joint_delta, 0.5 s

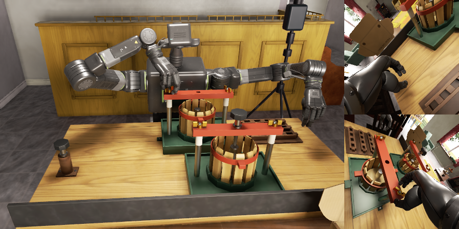R joints 126 34 -53 131 106 -93 61, 293 -45 246, 0 0 -100, 71 71 0, 42, tips 15 18 124, 24 75 125, 6 75 125, -10 39 64, -22 40 58. L joints 88 100 -53 102 104 -75 -10, 419 506 138, 0 0 -100, -96 26 0, 19, tips 15 -29 125, 24 -64 126, 7 -64 126, -10 -40 66, -21 -39 60. Torso joints 144. Base. Camera 1340 -110 674, -88 7 -46, 7 100 0

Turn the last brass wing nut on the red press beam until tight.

R511487499489506493504499t500500500i500501500m500501500r500501502l500499502 Lt500500500i500500500m500500500r500500500l500500500 B500500500
